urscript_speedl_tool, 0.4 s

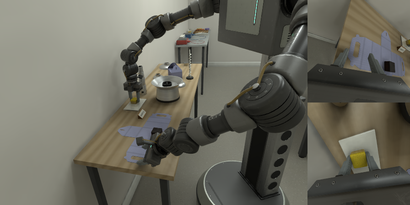R -170 551 1140, 0 100 0, 93 0 -36, 40. L -92 543 609, -58 66 48, 30 -37 88, 60. Base. Camera 576, -4 45 89, 100 9 0

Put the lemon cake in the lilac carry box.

speedl(in_tool([-0.003, 0.003, -0.071, 0.00, 0.00, -0.02]), a=5) # right
rq_move(171) # right
speedl(in_tool([0.000, 0.000, 0.000, 0.00, 0.00, 0.00]), a=5) # left
rq_move(116) # left
set_base([0.000, 0.000, 0.000])
